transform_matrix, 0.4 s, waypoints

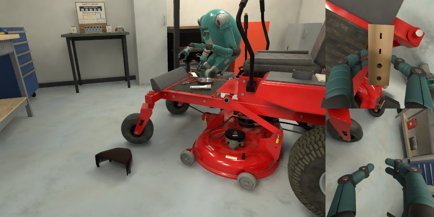R 401 -124 567, 74 36 -56, 64 -15 75, 25, tips 0 -22 145, 12 20 146, -12 20 146. L 368 338 525, 38 -13 -91, -34 -94 -1, 45, tips 0 31 145, 12 -31 146, -12 -30 146. Base. Camera 1207 2274 947, -22 -90 -37, -97 24 -3
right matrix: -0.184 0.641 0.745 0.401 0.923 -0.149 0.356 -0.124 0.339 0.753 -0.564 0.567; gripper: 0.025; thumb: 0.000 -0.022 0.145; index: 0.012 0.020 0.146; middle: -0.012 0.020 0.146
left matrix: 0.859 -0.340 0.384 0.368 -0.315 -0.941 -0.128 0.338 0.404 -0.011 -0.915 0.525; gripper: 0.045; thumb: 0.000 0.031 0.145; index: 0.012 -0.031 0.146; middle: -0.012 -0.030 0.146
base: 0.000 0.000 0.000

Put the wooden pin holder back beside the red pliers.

right matrix: -0.184 0.641 0.745 0.401 0.923 -0.148 0.355 -0.123 0.339 0.753 -0.565 0.567
left matrix: 0.758 -0.612 0.225 0.391 -0.590 -0.791 -0.163 0.416 0.278 -0.009 -0.961 0.509; gripper: 0.030; thumb: 0.000 0.014 0.141; index: 0.012 -0.018 0.143; middle: -0.012 -0.017 0.143
